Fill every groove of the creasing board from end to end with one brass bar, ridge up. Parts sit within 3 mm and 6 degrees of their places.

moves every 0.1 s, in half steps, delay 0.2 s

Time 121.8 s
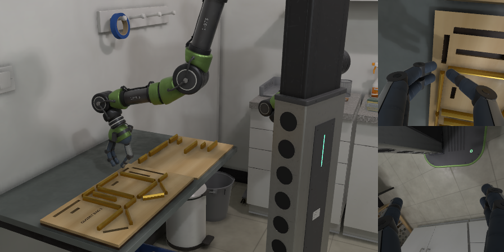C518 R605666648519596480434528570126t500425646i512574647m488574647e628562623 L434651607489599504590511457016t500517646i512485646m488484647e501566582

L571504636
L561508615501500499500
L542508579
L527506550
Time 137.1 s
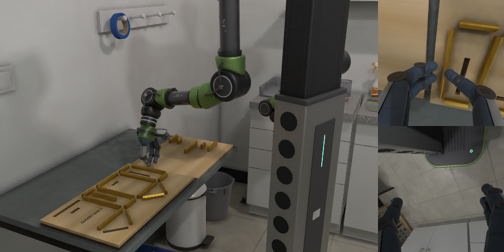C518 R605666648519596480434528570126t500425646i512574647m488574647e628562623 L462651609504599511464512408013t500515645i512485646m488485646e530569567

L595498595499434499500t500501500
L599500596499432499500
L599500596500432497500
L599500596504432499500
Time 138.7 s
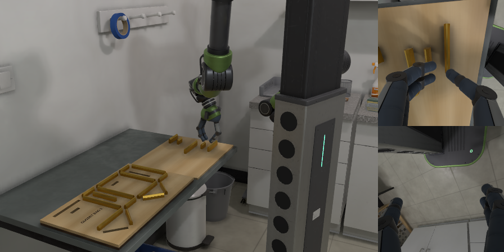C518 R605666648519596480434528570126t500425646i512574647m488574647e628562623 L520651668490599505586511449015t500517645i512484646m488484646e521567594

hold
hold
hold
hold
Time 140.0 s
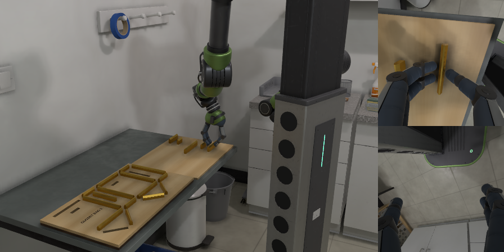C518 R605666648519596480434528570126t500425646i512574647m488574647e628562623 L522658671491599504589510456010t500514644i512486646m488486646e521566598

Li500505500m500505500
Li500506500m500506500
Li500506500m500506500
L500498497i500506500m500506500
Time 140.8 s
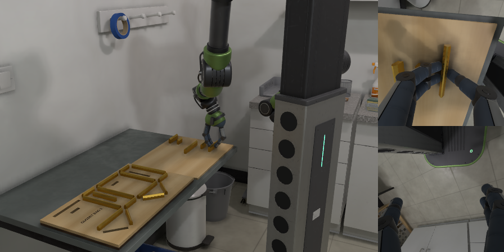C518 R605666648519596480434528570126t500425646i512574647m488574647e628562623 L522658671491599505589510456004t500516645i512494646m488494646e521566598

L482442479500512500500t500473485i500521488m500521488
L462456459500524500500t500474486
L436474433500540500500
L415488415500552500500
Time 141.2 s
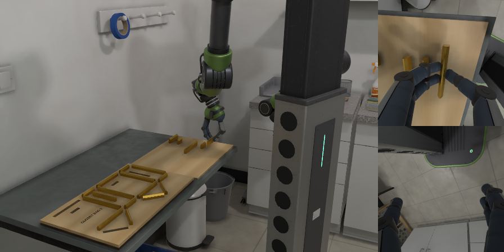C518 R605666648519596480434528570126t500425646i512574647m488574647e628562623 L520650669491599505587511451003t500514644i512493646m488493646e521567593

L401494398503562503500
L394498391504566504500
L393498390507568507500
L391500388506568508500
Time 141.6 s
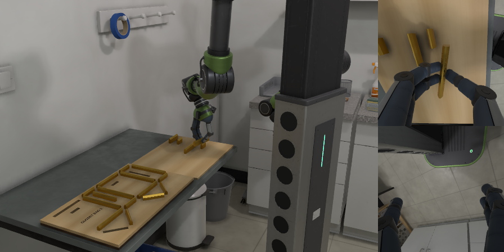C518 R605666648519596480434528570126t500425646i512574647m488574647e628562623 L505649655493599510567512427003t500514644i512493646m488493646e521569582

L391498388501568504500
L391498388496570501500
L391498388492570500500
L391500391489570500500
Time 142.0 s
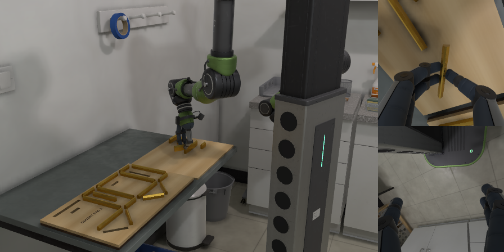C518 R605666648519596480434528570126t500425646i512574647m488574647e628562623 L487649637496599515536516408003t500514644i512493646m488493646e524569572

L391500388490568501500
L391500388494568503500
L391500388496568504500
L395502392497568503500
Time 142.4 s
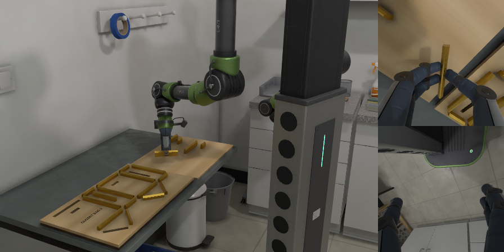C518 R605666648519596480434528570126t500425646i512574647m488574647e628562623 L470649620501599512499512401003t500514644i512493646m488493646e527569570

L407508404497560503500
L421514418497552503500
L443514443497536503500
L465512465499522504500
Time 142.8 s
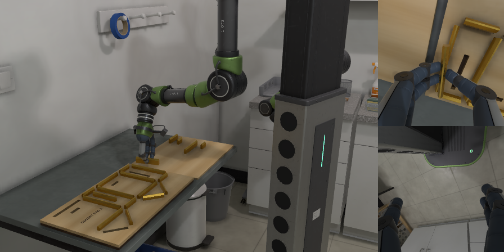C518 R605666647519596480434528570126t500425646i512574647m488574647e628562623 L455650604505599511466512407003t500514644i512493646m488493646e528569570

L482508484499512504500
L493504493
hold
hold
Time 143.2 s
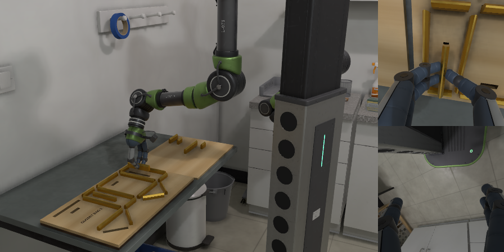C518 R605666648519596480434528570126t500425646i512574647m488574647e628562623 L450652600505599510456511411003t500514644i512493646m488493646e528569571

hold
L501504501501500499500
L503512503504500499500
L503518503
L503520503504500499500
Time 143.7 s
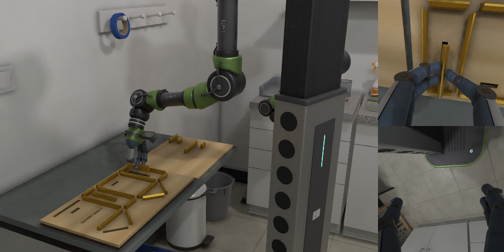C518 R605666648519596480434528570126t500425646i512574647m488574647e628562623 L450652600505599510456511411003t500514644i512493646m488493646e528569571

L501518501
L503518500
L500514500
L500512500
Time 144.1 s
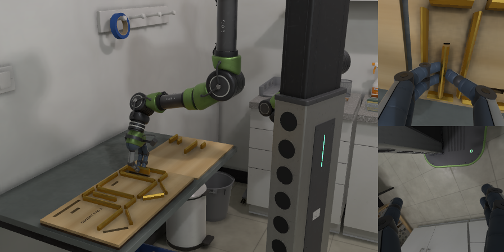C518 R605666648519596480434528570126t500425646i512574647m488574647e628562623 L450656600506599512456513411003t500514644i512493646m488493646e527569572

hold
hold
hold
Lt500475487i500522488m500522488
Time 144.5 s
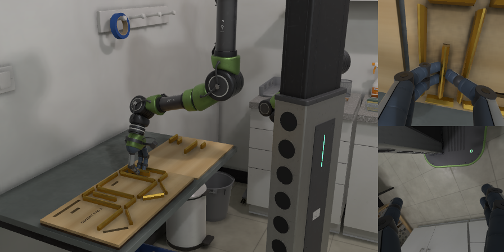C518 R605666648519596480434528570126t500425646i512574647m488574647e628562623 L450658600506599512456513411003t500514644i512493646m488493646e526569572

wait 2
L501498499t500487495i500512495m500512495
L500496497t500499500i500501500m500501500
L500492497t500501500i500499500m500499500
L501486499t500502500i500498500m500497500
L503472500i500498499m500498499
L506462503500496500500i500498499m500498499
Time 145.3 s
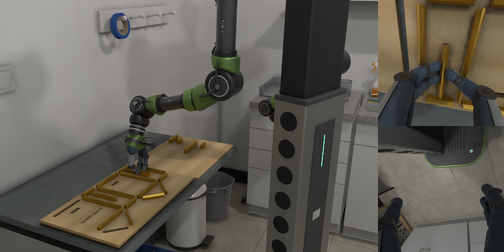C518 R605666648519596480434528570126t500425646i512574647m488574647e628562623 L450657600506599512456513411007t500516644i512491647m488491647e526569572

L518464518500488500500i500494500m500494500
L534472537499476499500t500499501i500494501
L557484565499460499500t500500501
L573492585499448499500
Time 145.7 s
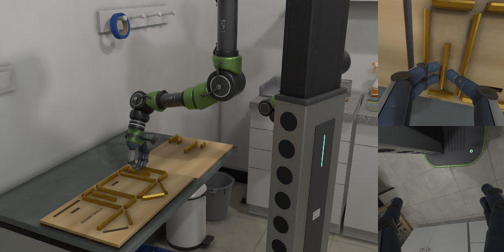C518 R605666648519596480434528570126t500425646i512574647m488574647e628562623 L452652601505599512460513409012t500517644i512488646m488488646e528569571

L586496600500438500500m500499500
L592498606500434500500i500499500
L595500609499432499500
L595500609499432499500
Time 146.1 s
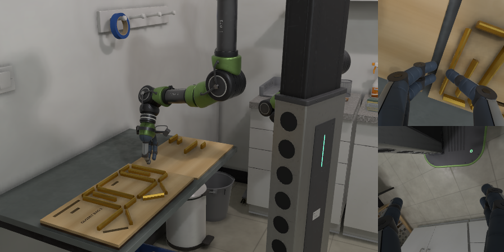C518 R605666648519596480434528570126t500425646i512574647m488574647e628562623 L463651615501599512487512402015t500517645i512485647m488485646e526569571

L597500609501432499500
L597498609504432499500
L597498609503430497500
L596498610501430496500
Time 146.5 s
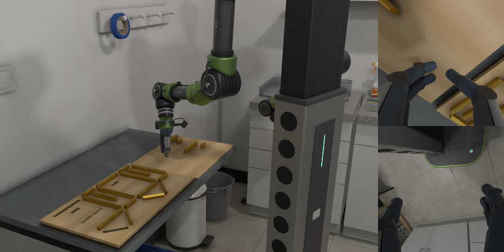C518 R605666648519596480434528570126t500425646i512574647m488574647e628562623 L478651633496599512524512404015t500517645i512484647m488485646e522569576

L596500610499430496500
L596500610499432496500
L595500609499432496500
L592500606501434496500
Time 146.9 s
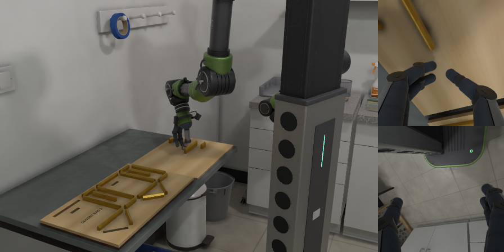C518 R605666648519596480434528570126t500425646i512574647m488574647e628562623 L493651650492599509558512420015t500517645i512484647m488485646e519568585

L583502595501440496500
L571506579501448496500
L549506555501464496500
L531506534501478499500
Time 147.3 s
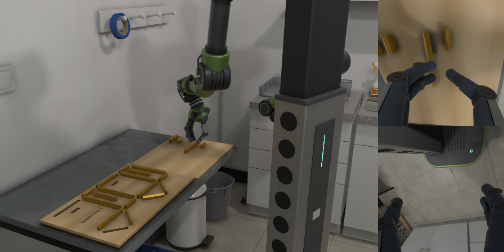C518 R605666648519596480434528570126t500425646i512574647m488574647e628562623 L507651667490599505582511444015t500517645i512484647m488485646e518566595

L514504517501488499500
hold
hold
hold
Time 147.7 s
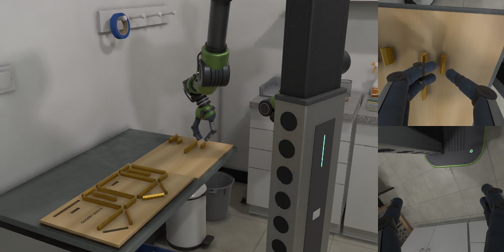C518 R605666648519596480434528570126t500425646i512574647m488574647e628562623 L512652673490599504589510456015t500517645i512484647m488485646e518565599

L501510499
L500520497
L500530497
L500534497i500501500
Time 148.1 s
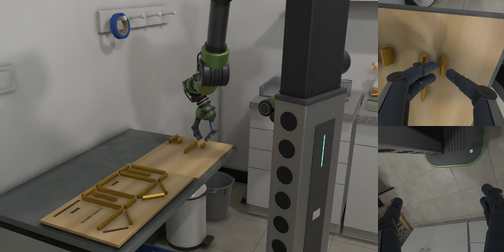C518 R605666648519596480434528570126t500425646i512574647m488574647e628562623 L512653673491599504589510456015t500517645i512484647m488485646e518565599

L500528497t500496499i500504499m500503499
L501520499t500497500m500503500
L500512500t500496501i500505500m500504501
Lt500497501i500504501m500503501
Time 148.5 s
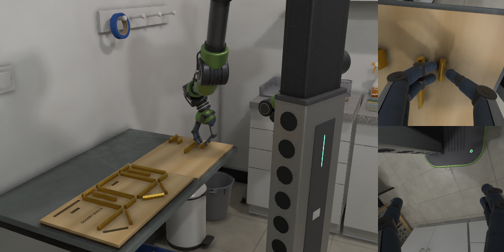C518 R605666648519596480434528570126t500425646i512574647m488574647e628562623 L512658673491599504589510456012t500515645i512486646m488486646e518564602

Lt500496500i500504500m500505500
L500500497t500497499i500502499m500502499
Lt500487493i500510495m500510495
L500498497t500477487i500518491m500518491
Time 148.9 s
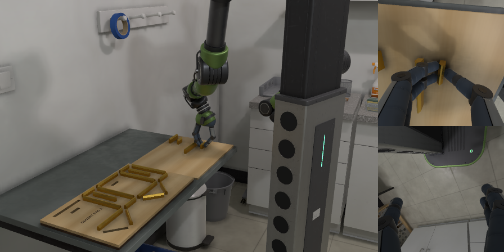C518 R605666648519596480434528570126t500425646i512574647m488574647e628562623 L512659673491599504589510456007t500513646i512489647m488488647e517564602

L500490497t500472483i500523488m500523488
L500480497
L500458497
L496442493
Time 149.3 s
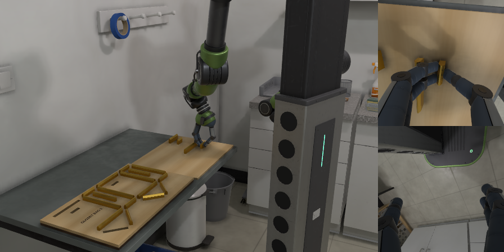C518 R605666648519596480434528570126t500425646i512574647m488574647e628562623 L512659673491599504589510456003t500510644i512490646m488489646e518565601

L482442476t500475485
L462458453
L436476425
L415488401
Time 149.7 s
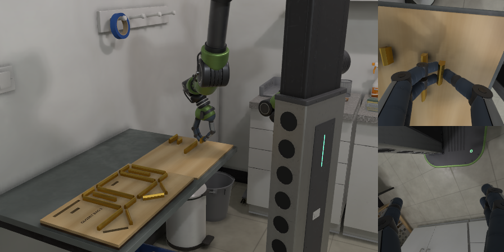C518 R605666648519596480434528570126t500425646i512574647m488574647e628562623 L510651671491599505589510456003t500510644i512490646m488489646e518566595

L401496384
L395498375
L393500373
L393500373
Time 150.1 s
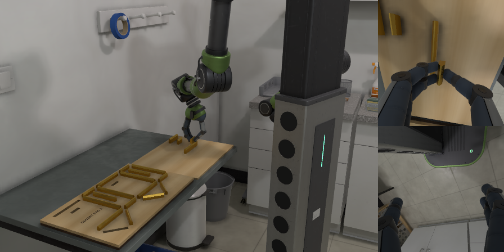C518 R605666648519596480434528570126t500425646i512574647m488574647e628562623 L497649656491599505589510456003t500510644i512490646m488489646e519568583

L393500373501500504500
L393500373501500507500
L393500373501500510500
L393500373501500510500
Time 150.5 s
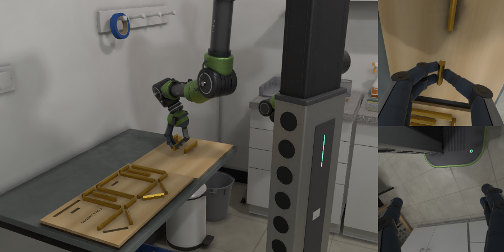C518 R605666648519596480434528570126t500425646i512574647m488574647e628562623 L479649636491599506589511456003t500510644i512490646m488489646e522569575

L393500373
L393500373500500506500t500475486i500524488
L390500373
L390500373499500501500
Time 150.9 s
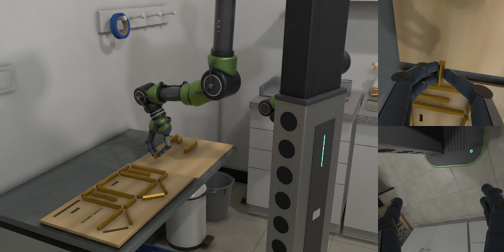C518 R605666648519596480434528570126t500425646i512574647m488574647e628562623 L462649616487599508589515457003t500510644i512490646m488489646e523569574

L390500375496500496500
L393502378494500494500
L404508390493500493500
L419514408
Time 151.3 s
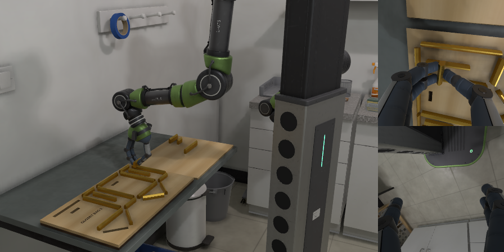C518 R605666648519596480434528570126t500425646i512574647m488574647e628562623 L444649596488599507589514457003t500510644i512490646m488489646e513568576

L443514435
L466510460
L484504482
hold
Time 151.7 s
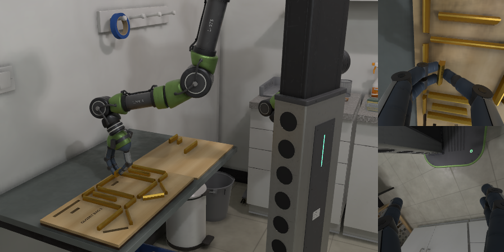C518 R605666647519596480434528570126t500425646i512574647m488574647e628562623 L432651581491599505589511457003t500510644i512490646m488489646e502567576

L500500497
hold
hold
hold
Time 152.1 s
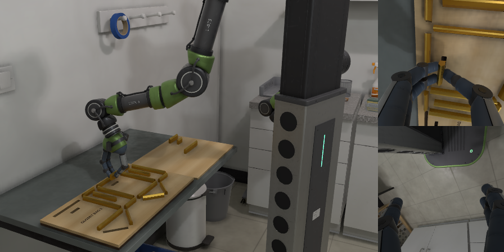C518 R605666648519596480434528570126t500425646i512574647m488574647e628562623 L431652580490599505589511457003t500510644i512490646m488489646e501566576

L503504500501500501500
L504512501501498504500
L504518501501496504500t500476486i500524486m500523488
L504520501501496504500
L503520500
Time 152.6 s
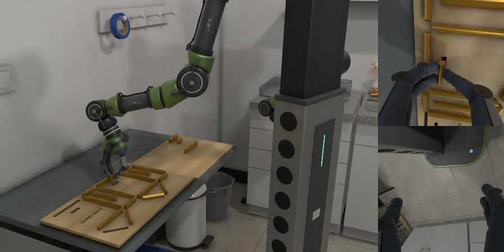C518 R605666648519596480434528570126t500425646i512574647m488574647e628562623 L431654580489599505590512457003t500510644i512490646m488489646e502566576

L503518500
L501514499
L501510499
hold
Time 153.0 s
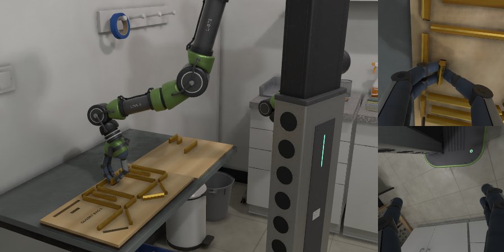C518 R605666648519596480434528570126t500425646i512574647m488574647e628562623 L431657580488599505590513458003t500510644i512490646m488489646e501566576

L500502500
hold
hold
hold
Lt500487494i500513494m500512495
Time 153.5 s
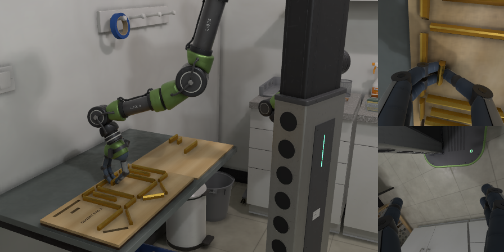C518 R605666648519596480434528570126t500425646i512574647m488574647e628562623 L431658580488599505590513458003t500510644i512490646m488489646e501566576

L503496500501500501500t500499500i500501500m500501500
L503488500506500511500t500501500i500499500m500499500
L504478499510500521500t500502500i500497500m500497500
L506454500511500525500t500502499
L510430504510500521500
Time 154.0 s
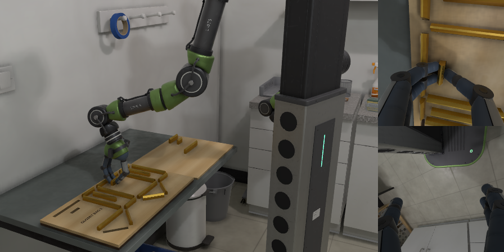C518 R605666648519596480434528570126t500425646i512574647m488574647e628562623 L431657580485599507590516459008t500513645i512488646m488488647e504567575

L523412523508502517500t500501500i500498500m500498500
L538406544506502514500t500502501i500498500
L562404576507502513500t500502501i500498500m500498500
L582406602507500513500t500502501
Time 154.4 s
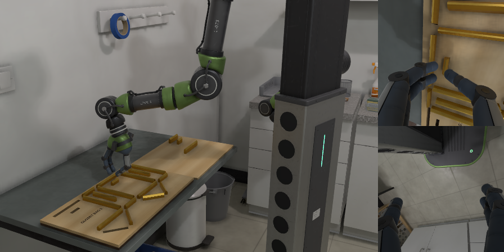C518 R605666647519596480434528570126t500425646i512574647m488574647e628562623 L432646582474596512587529460011t500514644i512486646m488486646e517569574

L596424619506500511500
L603446626
L606470629503502503500
L605486630
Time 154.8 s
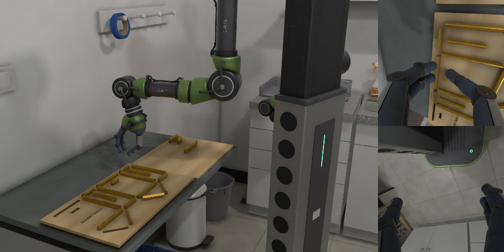C518 R605666648519596480434528570126t500425646i512574647m488574647e628562623 L444632598467593515584536460015t500516645i512485646m488484646e531569571

L605496630
L605500630501502496500
L603502632499502493500
L603502632497502492500
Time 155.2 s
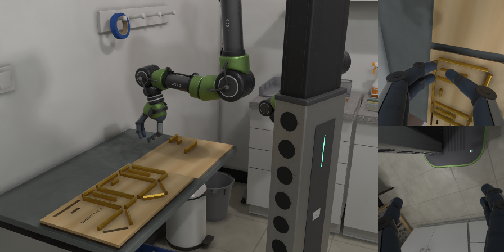C518 R605666648519596480434528570126t500425646i512574647m488574647e628562623 L461629619466593515584537460015t500517645i512485646m488484646e533568565

L605502633497502489500
L606502632497502489500
L605500630496502487500
L600500626494502486500
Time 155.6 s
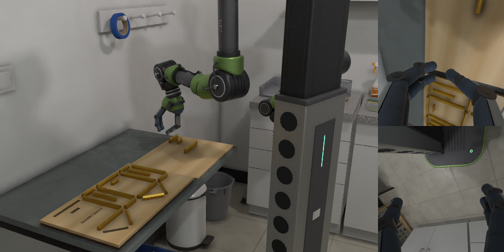C518 R605666648519596480434528570126t500425646i512574647m488574647e628562623 L477629640469594514585534459015t500517645i512485646m488484646e526569569

L590500613494500486500
L576500596494500486500
L554500568497500489500
L532498541
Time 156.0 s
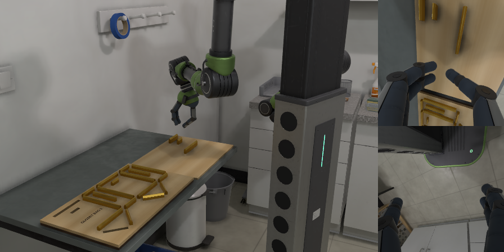C518 R605666648519596480434528570126t500425646i512574647m488574647e628562623 L492630659476596511586527457015t500517645i512485646m488484646e521569581

L517498517
L508498506500500497500
hold
hold
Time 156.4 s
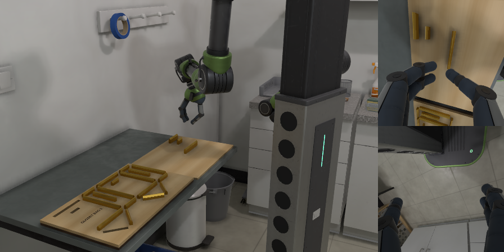C518 R605666648519596480434528570126t500425646i512574647m488574647e628562623 L498630666479597510587523457015t500517645i512485646m488484646e520568586

hold
R500504500 L500504500
R501516499e500516500 L500516500e500516500
R501532499e500534500 L500532497e500534500
R501550499e499550501 L500550497e500550500
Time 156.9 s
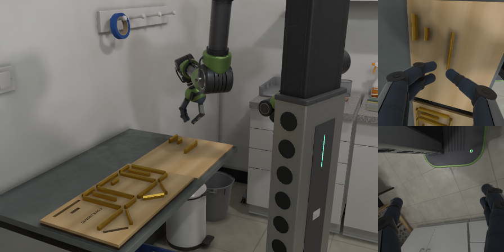C518 R605666648519596480434528570126t500425646i512574647m488574647e628562623 L498630667480597510588522457015t500517645i512485646m488484646e519568586

R499564499e496558504 L500564497e500556500
R499566499e496560504 L501566499e500556500
R500562500e497558503 L500562500e500556500
R501556499e500556500 L500556500e500556500
